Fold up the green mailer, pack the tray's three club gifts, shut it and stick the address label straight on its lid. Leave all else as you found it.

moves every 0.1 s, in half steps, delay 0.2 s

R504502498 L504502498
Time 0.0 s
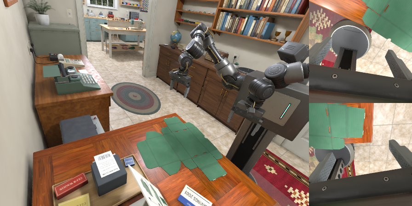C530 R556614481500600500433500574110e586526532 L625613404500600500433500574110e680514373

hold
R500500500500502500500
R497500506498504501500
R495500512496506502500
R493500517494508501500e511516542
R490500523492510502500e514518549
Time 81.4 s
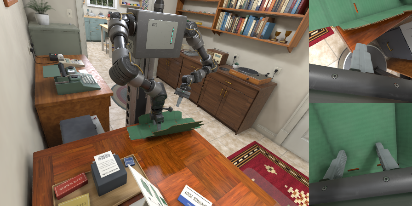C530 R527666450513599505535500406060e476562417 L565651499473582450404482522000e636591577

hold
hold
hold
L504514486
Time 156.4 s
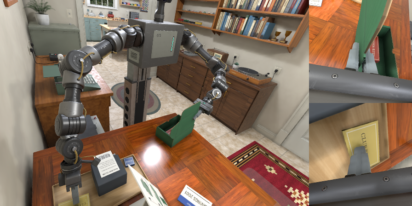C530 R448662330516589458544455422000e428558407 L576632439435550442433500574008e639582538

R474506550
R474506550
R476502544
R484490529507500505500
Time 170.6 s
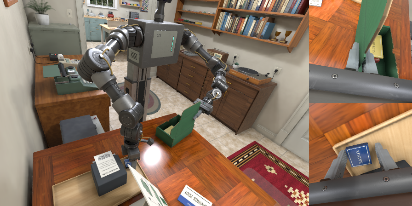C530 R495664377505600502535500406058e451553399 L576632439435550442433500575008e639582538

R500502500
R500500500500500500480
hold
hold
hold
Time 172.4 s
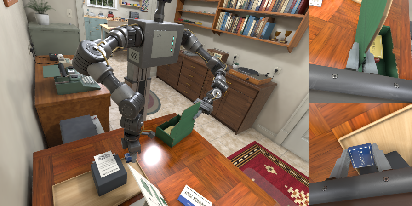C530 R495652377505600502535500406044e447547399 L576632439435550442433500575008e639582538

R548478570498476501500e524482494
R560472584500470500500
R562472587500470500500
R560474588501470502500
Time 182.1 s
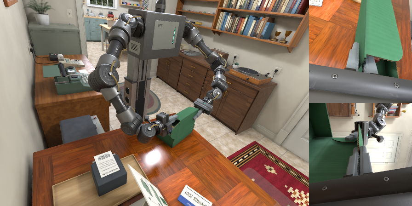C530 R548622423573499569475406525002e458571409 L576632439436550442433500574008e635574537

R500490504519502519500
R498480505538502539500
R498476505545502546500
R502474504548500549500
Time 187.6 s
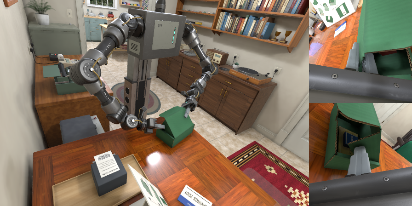C530 R532643426589532533545423455000e435566412 L566639448465534413460579546008e627592556

R462456547530530540537
R480454565532536544500
R495456568528538544540
R529464564513526541530
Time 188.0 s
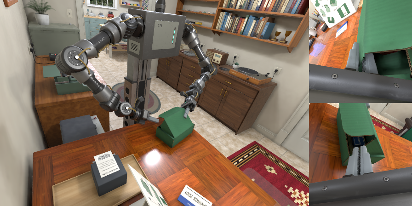C530 R523634434584549523550446433017e422553413 L566639448465533412461580546008e627593556

R562474558499510537522e580502462
R587482549490496532500 L498504501502502499500
R597488542486490530506
R597492539485488528500
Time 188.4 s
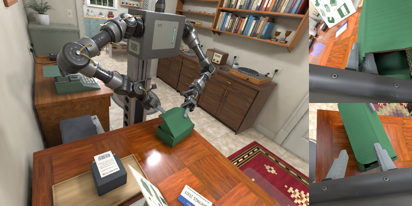C530 R534628447570569516555462425054e435553406 L566639448465534412461580546008e627593556

R589490537486486525500e688472471
R556492520e628468489
R522498507497498506500e552482495
hold
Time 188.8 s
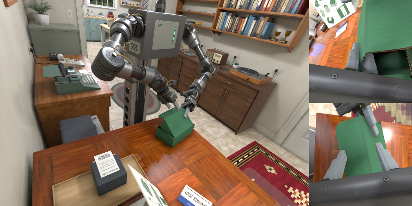C530 R551626453558580515566465433060e463551400 L566639448465533413461580546008e627593555

hold
R497500499
hold
R505510497 L500502500503500501500
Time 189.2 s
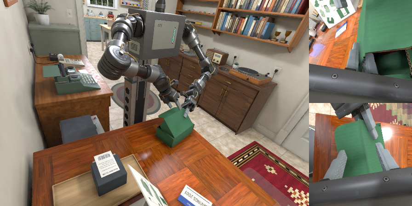C530 R551626453556581514566466433060e470548400 L566639448465534413461580546008e627593555

R511528490 L502502499504500503500
R514540484 L502502499504500503500
R516538483
R519530481 L501504502500500500500
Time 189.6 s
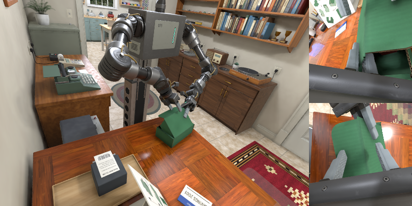C530 R553630452556581515567466433060e470550400 L566639448465534413460579547008e627592555

R521522480
R515518485497500499500 L499506503497500495500
R506518494495500496500 L496510505489500488500
R498520501492500493500 L492514506484500483500
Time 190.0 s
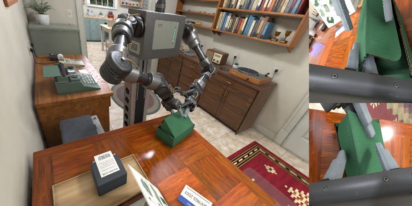C530 R557636448556581515567466434060e471554401 L566640448465533412461580546008e627593556

R493518504491502491500 L492516506483502482500
R492514506491502491500 L492516506483502482500
R492514506494500492500 L492516506484502483500
R494508506495500496509 L494514506489502488500
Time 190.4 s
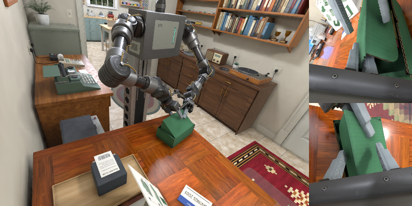C530 R556640449560579510565460435061e468560403 L566642449469526408472589535008e622597557

R495498503 L496510505496502493500
R489498510504500503500
R478510523508500507500
R478514523506500508500e504500498
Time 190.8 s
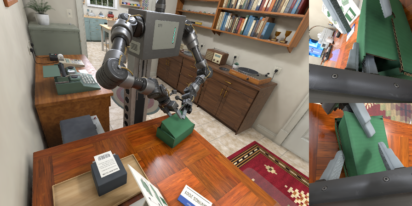C530 R554640451561579510564458436070e466562404 L565643450470522407477593529008e620599558

R487508514
hold
hold
hold
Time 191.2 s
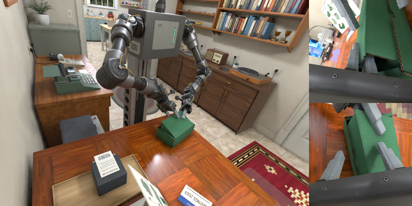C530 R551642454558580512565462434070e467562404 L565643450470522407478593529008e620599558

hold
L498500501502500499510
L500496500507500496519
L498500501519508485500
L499508503532516472524
L501510506538522464500e552432445
L506506511536522465500e548428441
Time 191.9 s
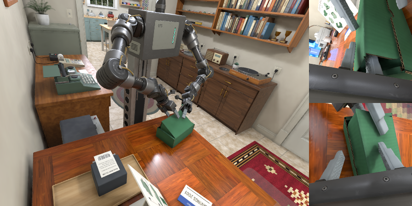C530 R551642454558580512565462434070e467562404 L565644450469533411486591538034e625594555

L511492521525514475500
L514478535513508486500
L521462552506504494500
R499504503 L526448563
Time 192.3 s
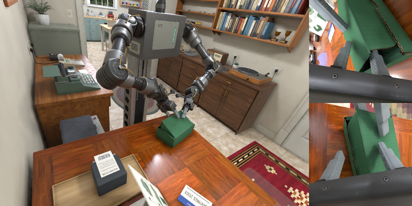C530 R551642454559580512565462435070e467562404 L566644452469556423509582556038e632584548

R496514502503498501500 L529434559502498504500
R493526504503496501500 L530432548507494510494e545444537
R491530505506498506500 L528462524518482525500e533450512
R491528505511500512500 L527502504529472537488e517468493
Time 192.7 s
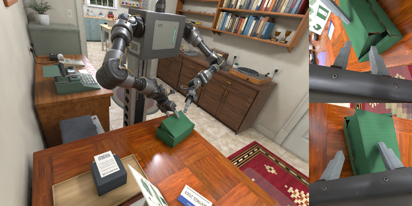C530 R551644454558580513566462435070e466563405 L572632466469559425510580559038e644573558

R493524504513500516500 L526526493534466543500
R496518502512500514500 L527530490534466543493
R498512501510500511500 L526534493535464540500
R498504501507500510495 L524532494534462539494
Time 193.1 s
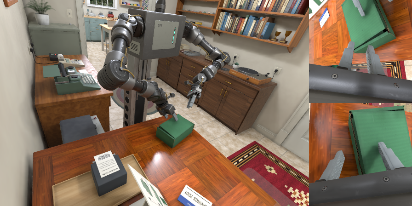C530 R549649455552583519569472433070e469563405 L578632467468566432477564573020e646569557

R498480496502500504500 L521532493536462538500
R500456491498500496475 L521530493534464534500
R500442478490500489500 L513518495522476520500
R496440466484500483471e459468487
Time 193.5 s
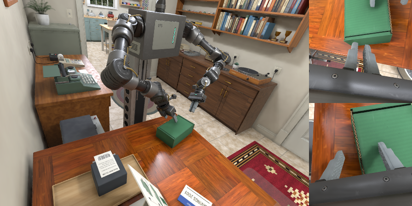C530 R549647455549584522570478432060e470560403 L583639465466573441442533575013e645569553

R496440462483500480500
R497444463483500480500
R500464478489500488500
R500486491495500496500
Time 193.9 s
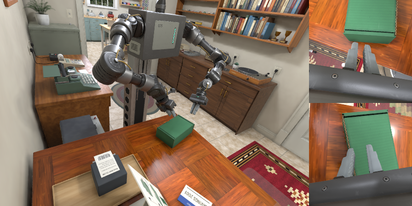C530 R548635448558580513566463435024e460554401 L584641465466575443435525572013e644569553

hold
hold
hold
hold
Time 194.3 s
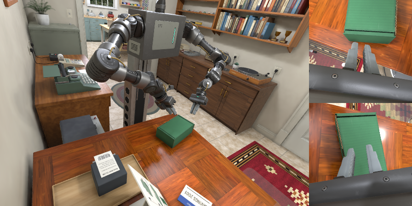C530 R548631446561579510565458437024e458553401 L584641465466575443435525572013e644569553

hold
R498502501
hold
hold
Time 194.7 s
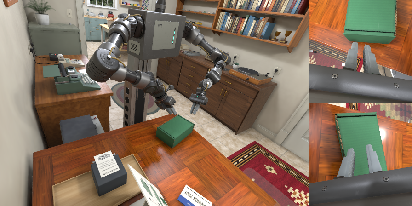C530 R548631446561578511565458437024e458553401 L584641465466575443435525572013e644569553

hold
R471480470
R441462439497500499500
R420470425489502492500e376460513
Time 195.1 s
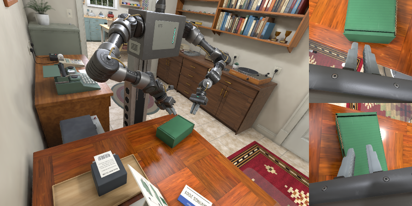C530 R547631446561579511565458437024e458553401 L584641465466575443435525572013e644569553

R413492429483504484500e363480532
R407506431478506480500e364492547
R407510436475508479500e379492553
R409512435473508478500
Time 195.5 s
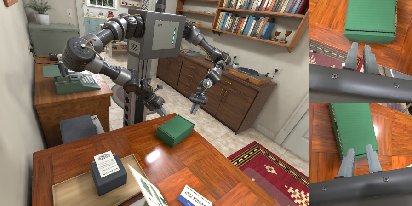C530 R530627430567575503561448440024e435546405 L584641465466575443435525572013e644569553

R408512433473508478500
R406512434473508478500
R404512433473508478500
R404512433473508478500
